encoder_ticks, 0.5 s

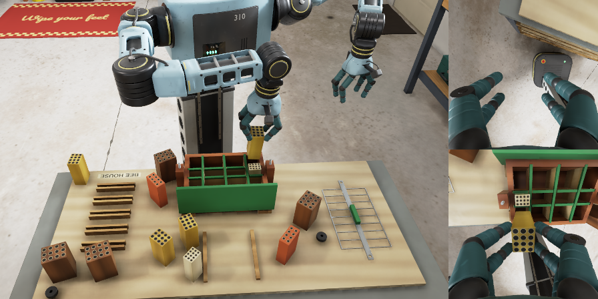R joints 92 18 -87 103 -83 97 13, 377 -8 1052, -9 -6 -99, -31 -95 9, 29, tips 19 -22 131, 19 23 131, -19 23 131, -19 -22 131. L joints 35 115 -38 141 -78 74 -55, 293 351 1038, 0 0 -100, 0 -100 0, 59, tips 19 38 131, 19 -38 131, -19 -38 131, -19 38 131. Torso joints 756. Base. Camera 1057 -367 1681, -69 27 -67, 36 93 0
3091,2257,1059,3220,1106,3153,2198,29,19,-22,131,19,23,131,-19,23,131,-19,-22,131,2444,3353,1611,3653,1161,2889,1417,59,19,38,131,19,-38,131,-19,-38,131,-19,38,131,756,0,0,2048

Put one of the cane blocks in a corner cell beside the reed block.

3077,2253,1040,3217,1086,3142,2192,14,19,-14,129,19,10,127,-19,11,127,-19,-10,127,2444,3352,1611,3653,1161,2889,1417,60,19,38,131,19,-38,131,-19,-38,131,-19,38,131,756,0,0,2048
